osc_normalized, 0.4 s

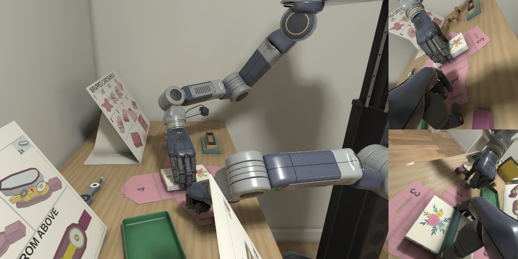R 475 -149 25, 0 0 -100, 3 100 0, 96, tips 16 -10 124, 21 102 125, 4 101 126, -13 101 121, -28 98 106. L 482 39 13, 2 -11 -99, -14 98 -11, 14, tips 18 -26 106, 18 -67 108, 6 -44 75, -10 -40 66, -22 -39 59. Base. Camera 702 508 430, -33 -88 -35, -94 35 2

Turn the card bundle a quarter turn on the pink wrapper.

[-0.003, -0.001, 0.073, 0.000, 0.000, 0.000, -0.71, -0.005, -0.023, -0.001, 0.001, 0.014, 0.000, -0.001, 0.010, -0.003, 0.006, 0.007, 0.001, 0.000, 0.000, 0.000, 0.000, 0.000, 0.000, 0.000, 0.000, 0.000, 0.70, 0.000, 0.000, 0.000, 0.000, 0.000, 0.000, 0.000, 0.000, 0.000, 0.000, 0.000, 0.000, 0.000, 0.000, 0.000, 0.000, 0.000, 0.000]
